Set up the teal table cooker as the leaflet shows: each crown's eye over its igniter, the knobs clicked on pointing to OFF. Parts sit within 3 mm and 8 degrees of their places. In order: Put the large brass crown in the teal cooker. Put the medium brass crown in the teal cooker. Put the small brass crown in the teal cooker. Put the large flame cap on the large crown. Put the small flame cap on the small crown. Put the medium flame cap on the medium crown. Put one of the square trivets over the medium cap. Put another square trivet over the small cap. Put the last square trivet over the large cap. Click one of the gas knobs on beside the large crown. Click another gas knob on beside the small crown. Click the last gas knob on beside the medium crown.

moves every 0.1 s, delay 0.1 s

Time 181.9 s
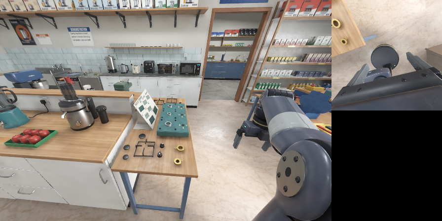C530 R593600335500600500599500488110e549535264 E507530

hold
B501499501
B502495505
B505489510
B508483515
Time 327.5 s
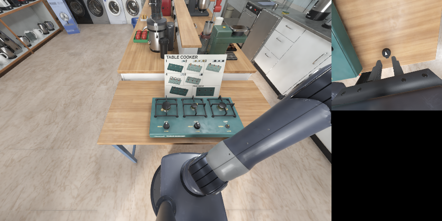C555 R645646324500600500600500509030e583541288 E500555

R499506499
R498513499
R498521498
R498526499
R499524499
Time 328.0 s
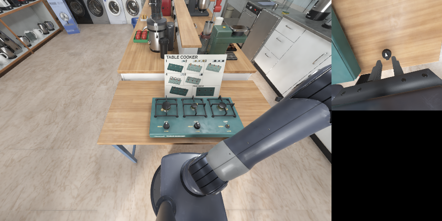C555 R645651324500600500600500509030e585543289 E500555

R499518500
R499513500
R499510500
R499505499
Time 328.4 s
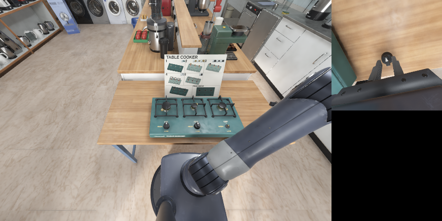C555 R644660324500600500600500509030e589546291 E500555

R500501499
hold
hold
R499499500500500500470
hold
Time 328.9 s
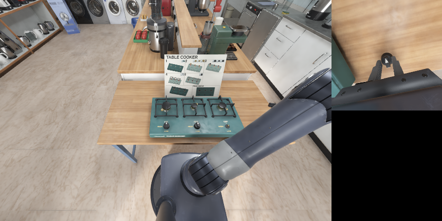C555 R644661324500600500600500509030e589547291 E500555

hold
R500500500
hold
hold
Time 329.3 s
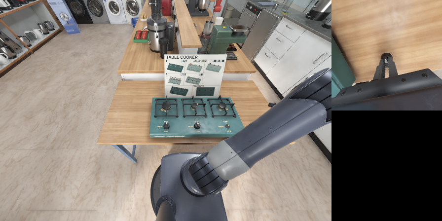C555 R644661324500600500600500509011e589547291 E500555

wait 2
R499491500
R499480500
R499469500
R497462499500501500500
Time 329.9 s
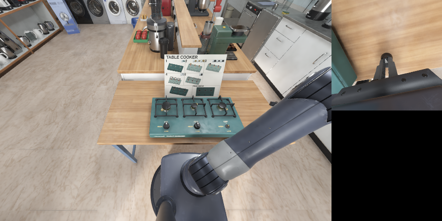C555 R644657324500600500600500509011e587545290 E500555

R488464500
R477470501500501500500
R463475502500502500500
R453479503500502500500
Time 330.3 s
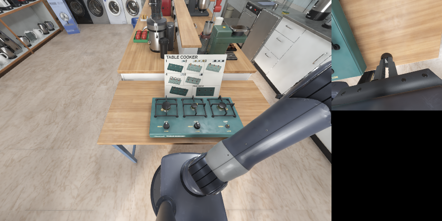C555 R639643324500600500600500508011e578538286 E500555

R447484504500502501500
R446487504500503501500
R446488503
R446488503500502501500
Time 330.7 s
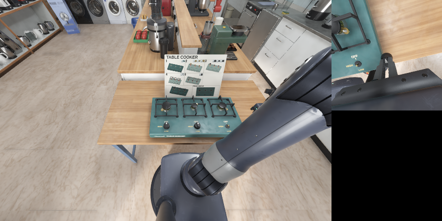C555 R618635326501600500600499504011e562530281 E500555

R449489504500502501500
R456493503500502501500
R469501502
R483508501
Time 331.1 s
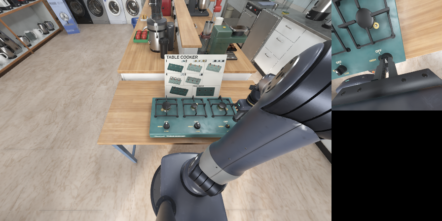C555 R596631327501600500600499501011e549526273 E500555

R493510501
R498508500
R500506500
hold
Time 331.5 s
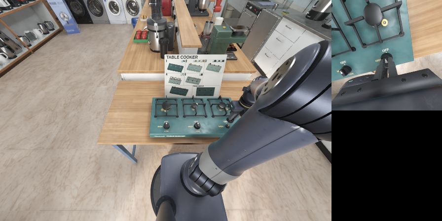C555 R591634328500600500600500501011e548526274 E500555

R500501500
hold
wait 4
R501500500
hold
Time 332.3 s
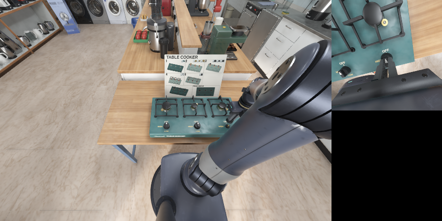C555 R591635328500600500600500501011e549526274 E500555

hold
hold
R500503495
R500507491
R500509489
